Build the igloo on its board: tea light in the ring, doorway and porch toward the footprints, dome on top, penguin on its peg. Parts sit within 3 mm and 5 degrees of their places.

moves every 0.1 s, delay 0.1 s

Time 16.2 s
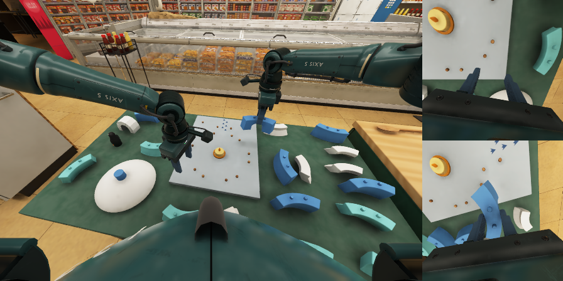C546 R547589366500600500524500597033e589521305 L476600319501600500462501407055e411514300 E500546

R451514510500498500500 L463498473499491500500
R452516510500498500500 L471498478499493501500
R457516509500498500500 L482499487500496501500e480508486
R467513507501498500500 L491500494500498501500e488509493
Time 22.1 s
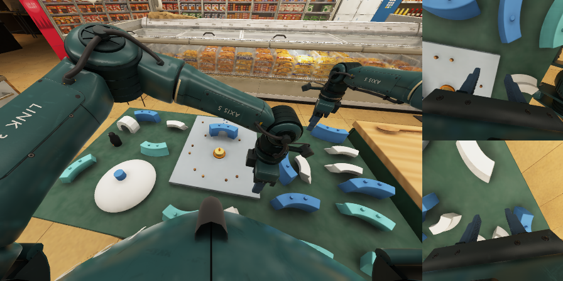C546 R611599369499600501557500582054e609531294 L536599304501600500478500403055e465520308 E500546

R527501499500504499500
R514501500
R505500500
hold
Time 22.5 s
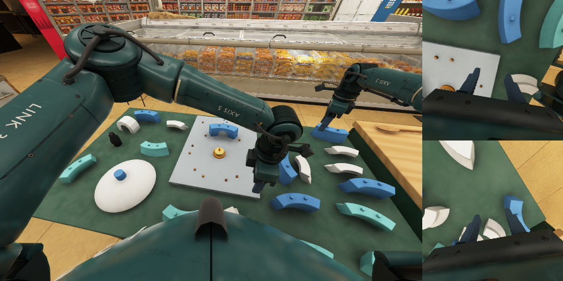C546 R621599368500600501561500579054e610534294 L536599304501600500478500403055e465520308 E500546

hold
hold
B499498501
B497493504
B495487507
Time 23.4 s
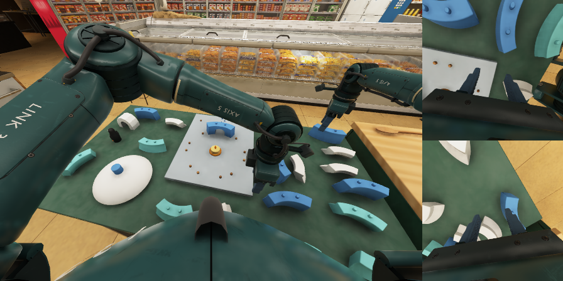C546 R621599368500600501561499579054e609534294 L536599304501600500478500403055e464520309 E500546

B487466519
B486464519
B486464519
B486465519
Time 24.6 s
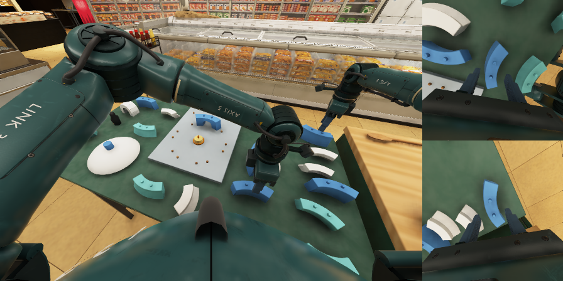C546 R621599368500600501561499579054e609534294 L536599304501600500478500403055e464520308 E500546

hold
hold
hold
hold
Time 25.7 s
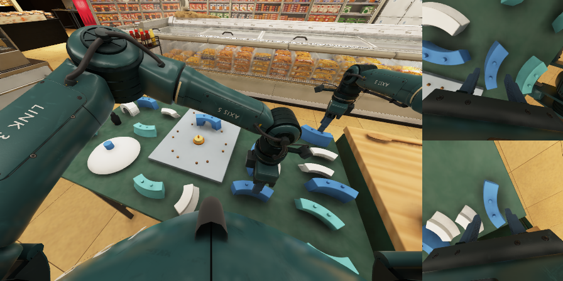C546 R621601369500600501561499579054e610534295 L536601304501600500478500403055e465520308 E500546

R499524501500499501500 L500524500
R499518500 L500518499
R500509500500500500500 L500509500
R500503500 L500504500
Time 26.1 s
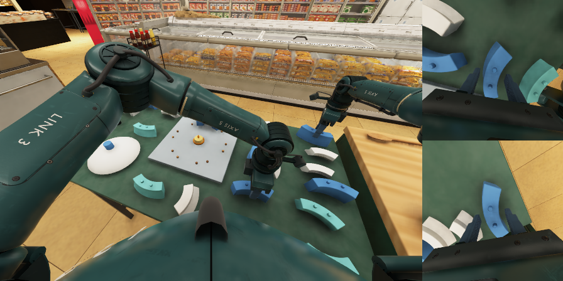C546 R620609369499600501560500580054e608539296 L536610303501600500477500403055e467525308 E500546

L500501500
hold
R500500500500500500460 L500499500500500501460
R500500500500500500460 L500500500500500501460
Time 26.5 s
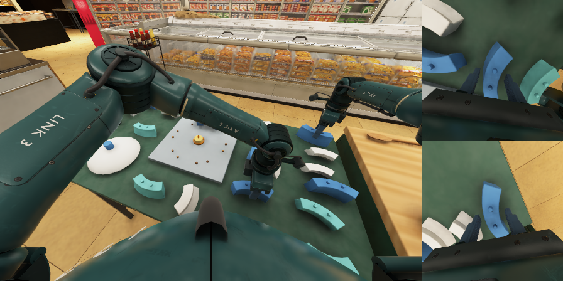C546 R620610369499600501561500580054e608539296 L536610303501600500477500403055e467526308 E500546

R500500500500500500460 L500500500500500500460
R500500500500500500460 L500500500500500500460
L500500500500500500466
hold
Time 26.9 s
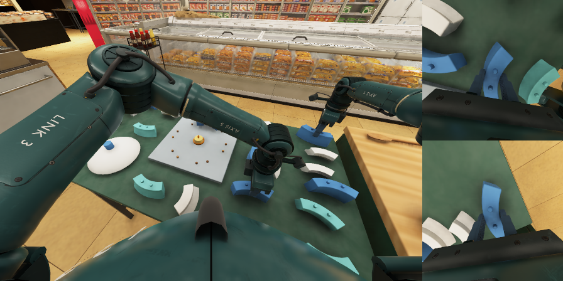C546 R620610369499600501561500580033e608539296 L536610303500600500477500403033e467526308 E500546

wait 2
R500497500 L500497500
R500492500 L500492500
R500480500 L500479500
R499468500 L499467500
R495460500500497500500 L495460502500497500500
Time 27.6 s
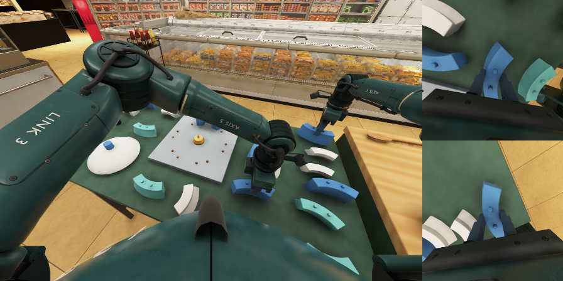C546 R620606369499600501561500580033e609537295 L536606303500600500477500403033e466524308 E500546

R489460500500493500500 L489461504500493500500
R477471500499484500500 L476472509500486500500
R464483499499476500500 L464485514500480500500
R453493500500470500500 L455494519500475500500
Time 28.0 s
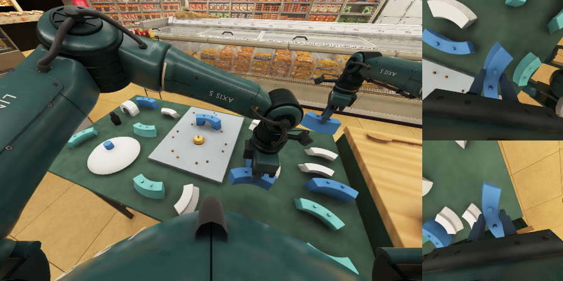C546 R615591369499600501550500586033e610530294 L531591305501600500488501401033e458515308 E500546

R448497499500466500500 L451498520499472500500e455488498
R447499499500465501500 L449500520499471501500
R447500500500465501500e489494507 L449500519500471501500
R447500500500465500500e485493510 L450500519500471501500
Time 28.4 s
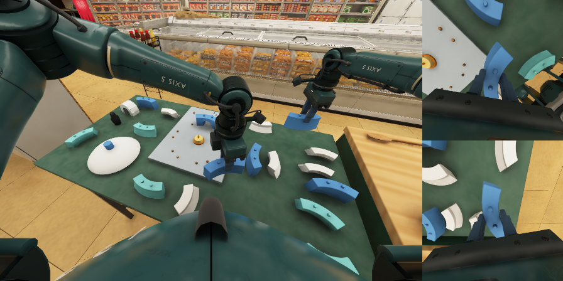C546 R594589368500600501504499600033e608527294 L510589314501600500528500404033e439510307 E500546

R447499499500465500500 L450500520500471500500
R447499499500465500500 L450500520500471500500
R447500499500465500500 L450499520500471501500
R447500499500466501500 L450499520500471501500
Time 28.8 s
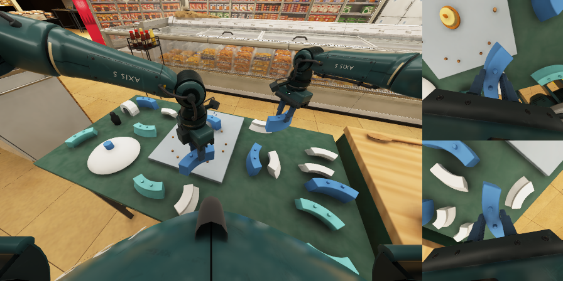C546 R571589368500600501453499588033e601525299 L488589322501600500566499425033e420509302 E500546

R448500499500466501500 L450500520500472500500
R447499499500465500500 L450500520500472500500
R447499499500465500500 L450500520500471501500e474501483
R448499500500465500500 L450500520500471501500e476502483
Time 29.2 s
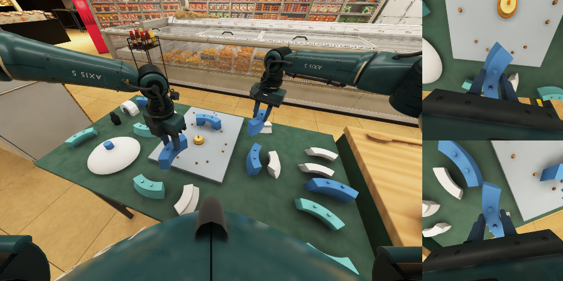C546 R548589367499600501415499552033e590526305 L466589331501600500591499459033e405510295 E500546

R449499500500466500500 L451500520500472501500e474513485
R451500499500468500500 L454500518500473500500
R456500499500471500500 L459501516500476500500e481514489
R470499500501479500500 L471501512500484501500e487512493
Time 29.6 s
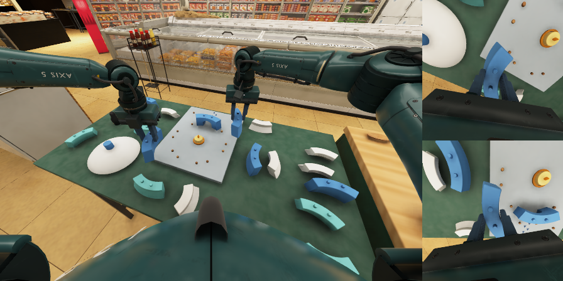C546 R526588367500600500400500504033e576527311 L445590339501600500600499501033e394514288 E500546

R483499500501489500500 L484502507500491501500e493509497
R494500500500495501500 L494501502500496500500
hold
L500499500
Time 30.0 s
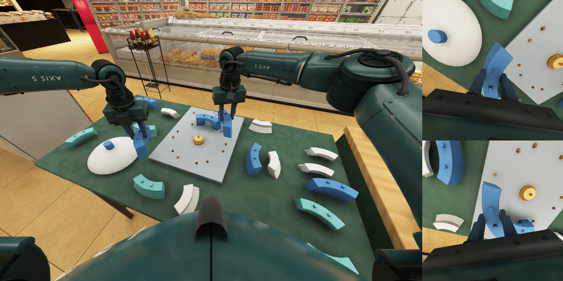C546 R517589367499600501401499483033e568528312 L436591342501600500598499518033e390518286 E500546

hold
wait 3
R499502500
R498507500500501499500
R497516500
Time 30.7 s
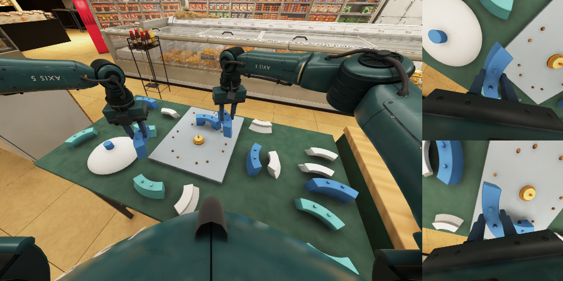C546 R517589367499600501401499483033e569528312 L436590342501600500598499518033e390518286 E500546

R498524500
R499525501 L500500500
R499522501
R498516501
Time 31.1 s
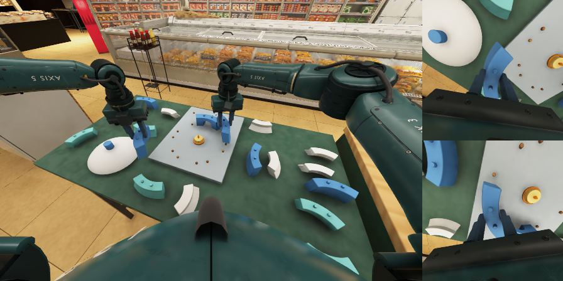C546 R516598367500600500401500484033e567533313 L436590342501600500598499518033e390518286 E500546

R499512500
R499508501
R500507500
R500505500
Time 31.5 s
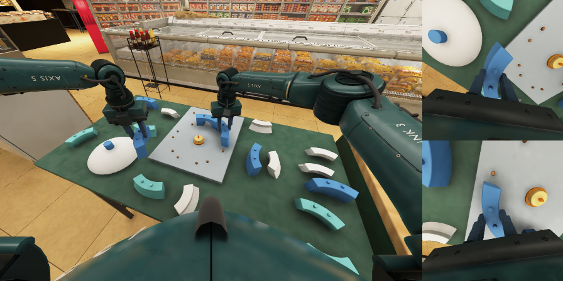C546 R515604368500600501401500484033e566536313 L436590342501600500598499518033e390518286 E500546

R500503500
hold
hold
hold
R500500500500500500516
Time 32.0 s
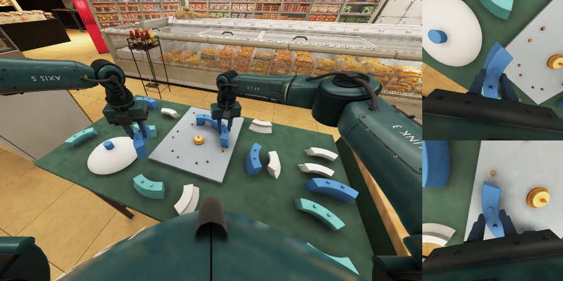C546 R515605368500600501401500484033e566537313 L436590342501600500598499518033e390518286 E500546

hold
hold
hold
hold
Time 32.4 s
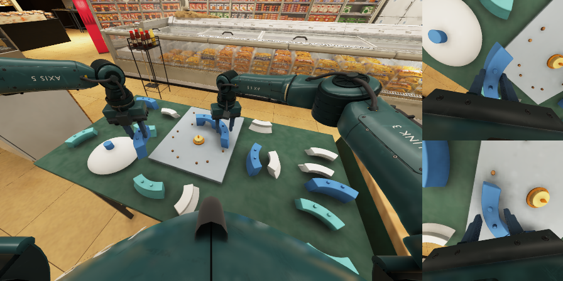C546 R515605368500600501401500484049e566537313 L436590342501600500598499518033e390518286 E500546

hold
R500498499 L501499501
R500495500 L504499503
R502489499500502500500 L511499507
R506481496500504500500e509485498 L520499514
R515479489500510501500 L528503520
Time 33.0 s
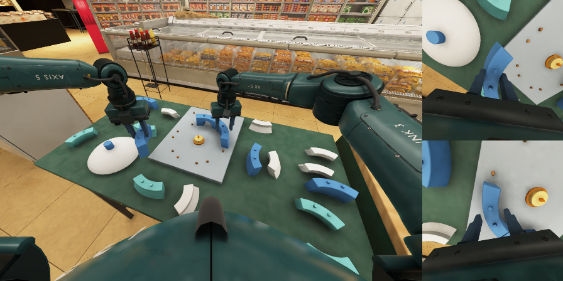C546 R516603367500600501401500485049e566536313 L439590344501600500598499518033e392518288 E500546

R527484481500518501500 L532510523
R536492475500525500505 L532517523
R541498471500529500500 L528519520
R543501468499531500500 L521517515
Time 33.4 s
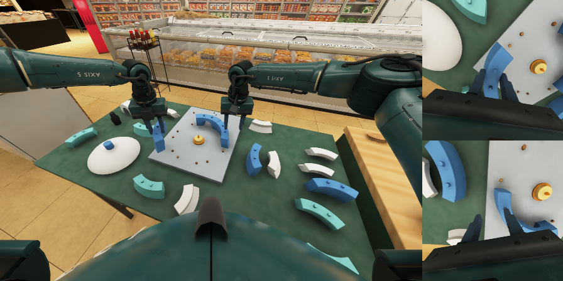C546 R526596360499600501400499509050e581528309 L451594353501600499598500518033e404520298 E500546

R545502467499531500500 L513511509
R544502468500531500500e544492473 L506505504
R544502468500531500500e541492470 L501501501501500500500
R544502468499531500500
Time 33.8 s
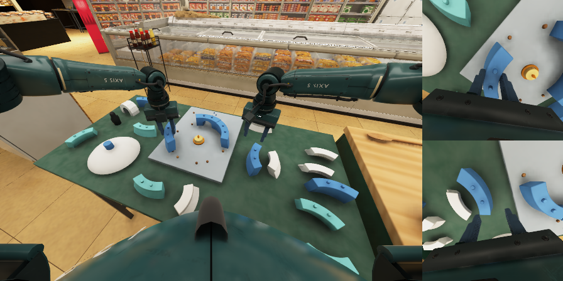C546 R545597347500600501415499552054e601525299 L458600358501600499598499518033e411523303 E500546

R545502467499531500500
R544502468499531500500
R544502468500531500500
R544502468500531500500
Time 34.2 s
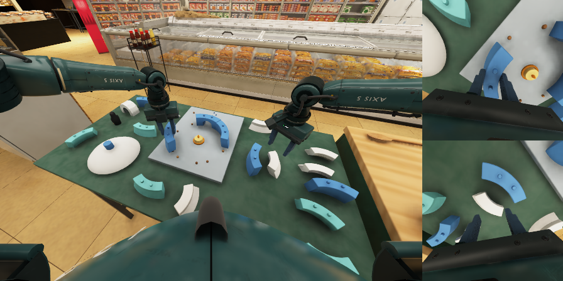C546 R564597333499600501447499585054e619525284 L457600358501600500598499518033e410523303 E500546

R544502468499531500500
R544502468499531499500
R544502468500531499500
R542502470500530500500
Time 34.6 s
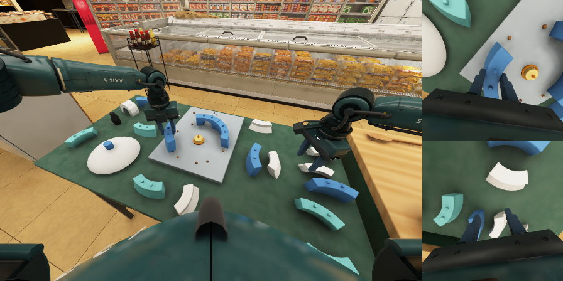C546 R583598319500600501491499600054e632531262 L457600358501600500598499518033e410523303 E500546

R539502472500528500500
R531501478500522500500
R520501486499514499500
R510500493499507499500
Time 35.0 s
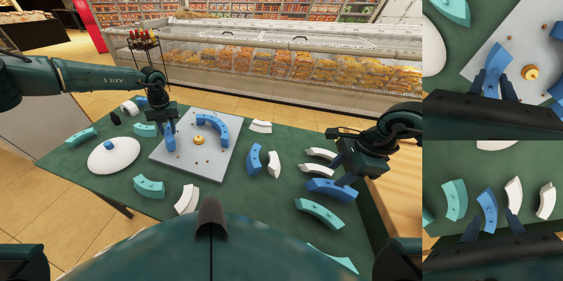C546 R599599307499600502532498595054e637540241 L457600358501600500598499518033e410523303 E500546

L500500501
hold
hold
hold
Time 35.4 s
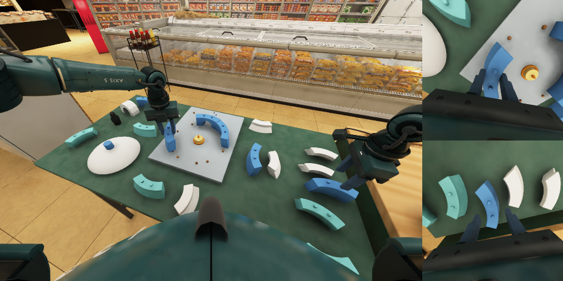C546 R602599306500600501537499593054e637541238 L457600358501600500598499518033e411523303 E500546

hold
L501501501
L502503502500501500500
L502506502
R500502500 L502509502
R500507499 L501509501501500500500
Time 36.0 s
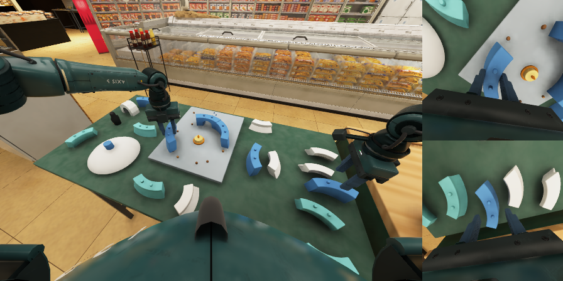C546 R602599306500600501537499593054e637541239 L458601358501600500599499517033e411524304 E500546

R500513499 L500508501
R500520498500500501500 L500506500
R500524498 L500505500
R500518499 L500503500
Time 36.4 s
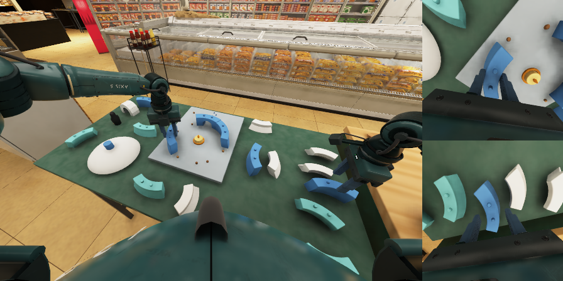C546 R602605305500600501537499593054e637541239 L458605359501600501599499517033e412526304 E500546

R500509500 L500502500
R500503500
hold
R500500500
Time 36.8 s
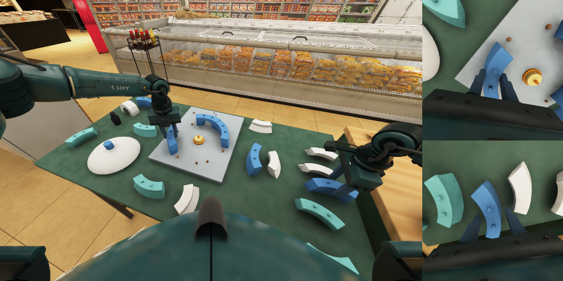C546 R602610305500600501537499593054e637541239 L458606359501600501599499517033e412526305 E500546

R500500500500500500460
R500500500500500500460
R500500500500500500460
R500500500500500500460
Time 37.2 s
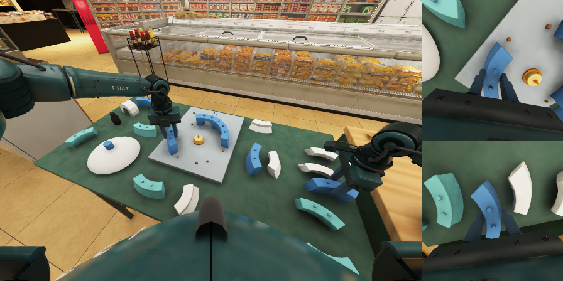C546 R602610305500600501537499593038e637541239 L458606359501600501599499517033e412526305 E500546

R500500500500500500466
hold
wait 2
L500501500500500500516
hold
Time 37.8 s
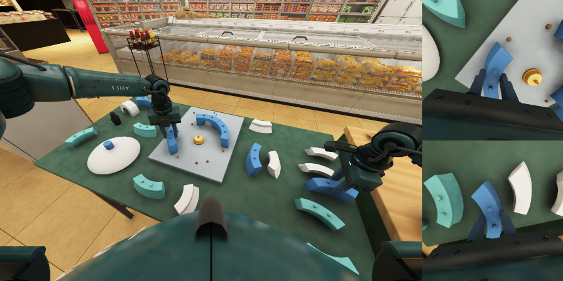C546 R602610305500600501537499593033e637541239 L458606359501600501599499517033e412526305 E500546

hold
hold
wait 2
R500498500 L500498500
R500494500 L500495500
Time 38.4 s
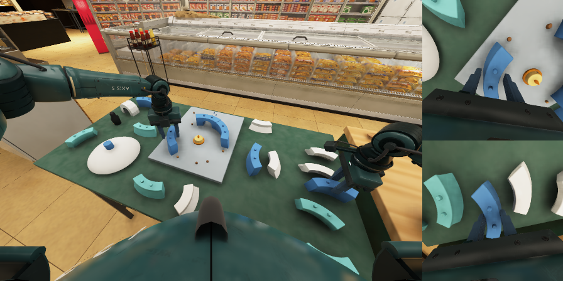C546 R602610305500600501537499593033e637541239 L458606359501600501599499517049e412527305 E500546

R500484500 L497489500500501500500
R500471500 L493481500500503500500
R496462502500501500500 L482479499500506500500
R490459503500504500500 L468484497500511500500e479490486
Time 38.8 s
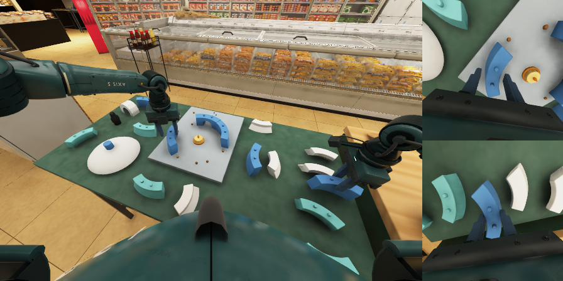C546 R602603305500600501537499593033e637541238 L457601359501600501599499515049e411524303 E500546

R478466507500508500500 L455492496500515500505
R464480511499513500500 L449498496500518500500
R454491515499517500500 L447501496500519500500
R448497516500519500500e488474548 L446502496500519500500
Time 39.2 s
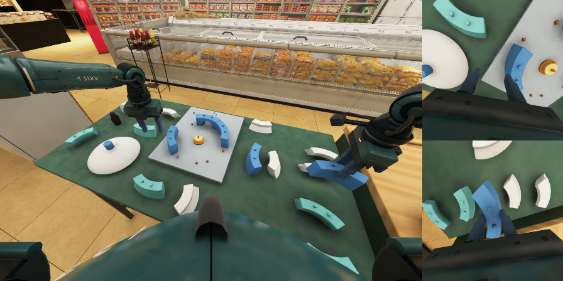C546 R593589308499600501548500588033e636537246 L440597357501600501600499494054e399523296 E500546

R446498516501519500500e482474551 L446502495500519500500
R446497517501520500500 L445502495500519501500
R446499517500520501500 L446502496500519501500
R446499517500520501500 L447502496500519500500
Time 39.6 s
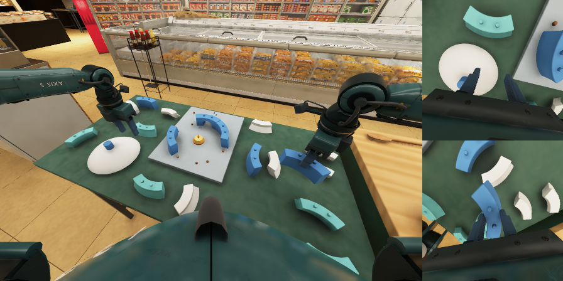C546 R570588315501600501571499571033e629527268 L416597355501600501594500466054e388526287 E500546

R446498517500520500500e464484546 L446501496500519500500
R447498516500520500500e460484542 L446501496500519501500
R447498517501520501500e457488538 L446502496500519501500
R446498517501520501500e456491534 L446502496500520500500
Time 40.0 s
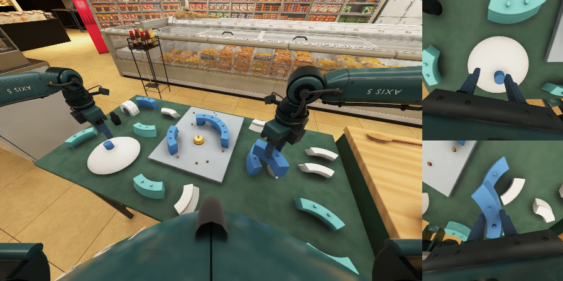C546 R546587322501600500588500547033e613520289 L393598353501600501581500441054e382529280 E500546

R446498517500520500500e453493531 L446502496500520500500
R446498517500519500500e451495527 L446502496500519501500
R446499517501519501500e450497523 L448502496500518501500
R446500517501520501500e449499519 L452501496500517500500
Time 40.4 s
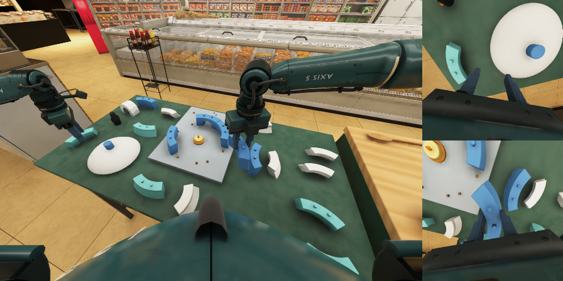C546 R523587329500600499598500519033e592517302 L369599351501600500561500421054e380532277 E500546

R449502516500519500500 L462501497500514500500
R452504515501518500500 L476501498500509501500
R462504512501514500500 L488500500500505501500
R476503508501509500500
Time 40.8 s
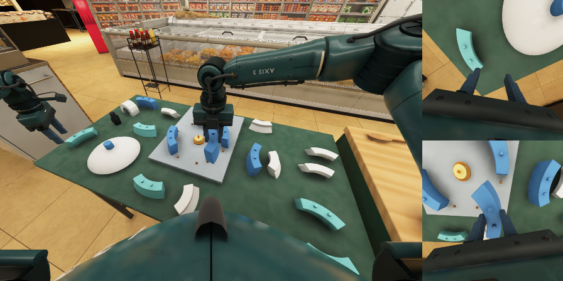C546 R500588335500600500600500490033e569517309 L353600349501600500544500410054e382535281 E500546

R489501505500505501500
hold
R500500501500500500500
hold
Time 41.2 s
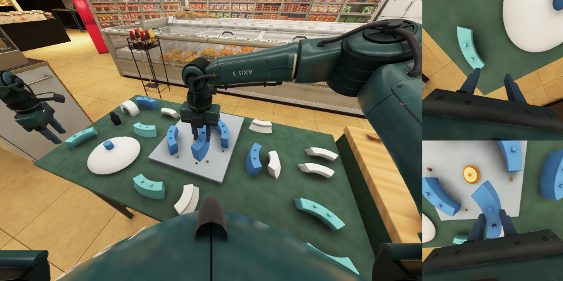C546 R493588337499600500598501481033e562519310 L352600349501600500543500410054e382535282 E500546

hold
B500501499
B500504494
B500509488
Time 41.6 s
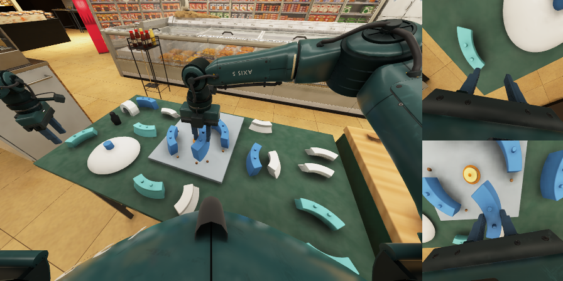C546 R493589338500600500598500482033e562519310 L352600349500600500543500410054e382535281 E500546

B500513481
B501517475
B501521470
L500500500 B501525465
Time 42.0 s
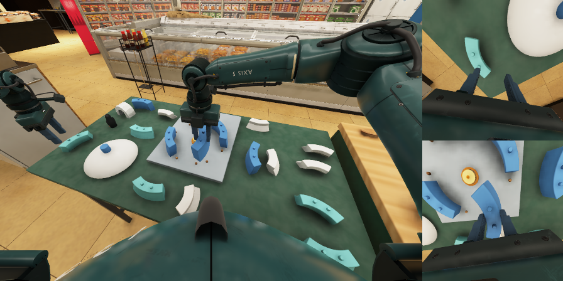C546 R493589338500600500598500482033e562519311 L352600349500600500543500410054e382535282 E500546

B501528460
B501531456
B501533452
B502535449
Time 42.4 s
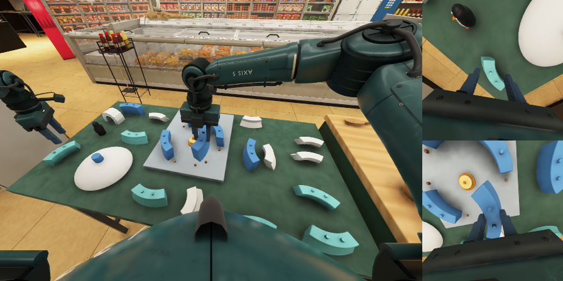C546 R493589338500600500598500482033e562519310 L352599349500600500543500410054e382535281 E500546

B502537447
B502538446
B502538445
B502538445
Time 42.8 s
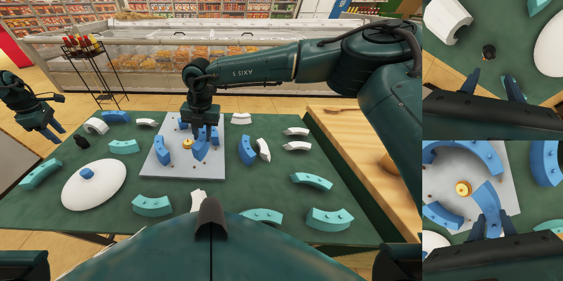C546 R493589338500600500598500482033e562519310 L352600349501600500543500410054e382535281 E500546

B502537446
B502536449
B502534451
B501532453
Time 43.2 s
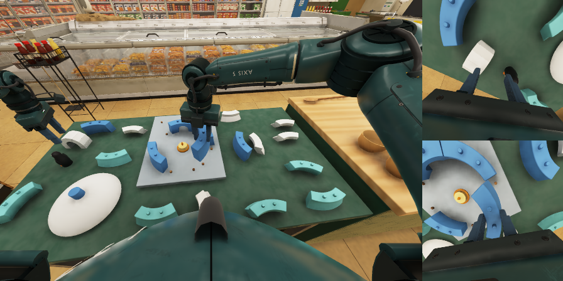C546 R493589338500600500598500482033e562519310 L352600349501600500543500410054e382535282 E500546

B501529457
B501527462
B501523467
B500519472
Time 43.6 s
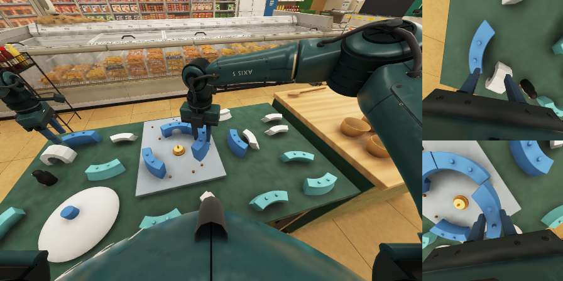C546 R493589338500600500598500482033e562519311 L352599349501600500543500410054e382535282 E500546

B500515478
B500511484
B500507490
hold
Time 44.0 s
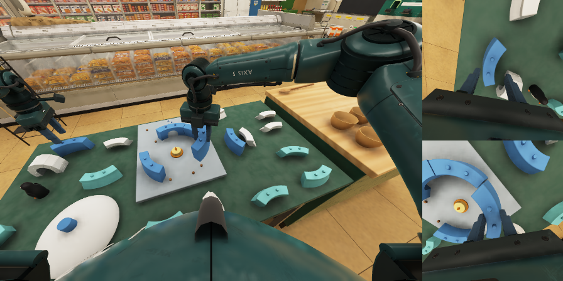C546 R493589338500600500598500482033e562519311 L352600349501600500543500410054e382535282 E500546

hold
hold
hold
hold
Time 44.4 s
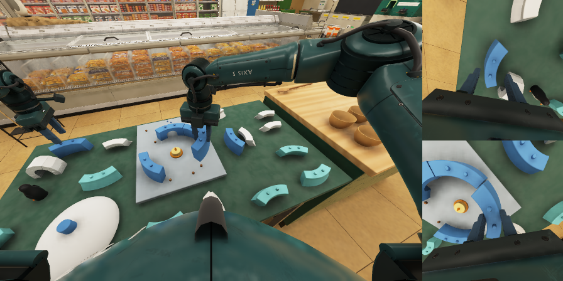C546 R493589338500600500598500482033e562519310 L352600349501600500543500410054e382535281 E500546

hold
R500503500
R501507500
R501517500
R500525500
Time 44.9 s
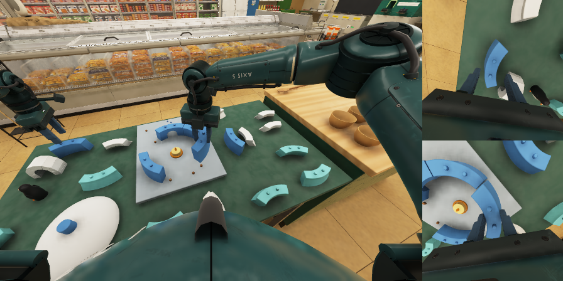C546 R494591338500600500598500482033e562520311 L352600349501600500543500410054e382535281 E500546

R499526501
R499522502 L500501500
R499516501 L501507501
R500512501 L502514502
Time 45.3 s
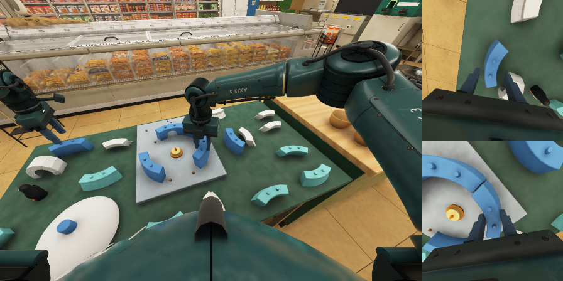C546 R493601338500600500598500482033e561525312 L352600349500600500543500410054e382535281 E500546

R500508501 L502521502500501500500
R500506500 L501524501
R500504500 L501518500
R500503500 L500510500
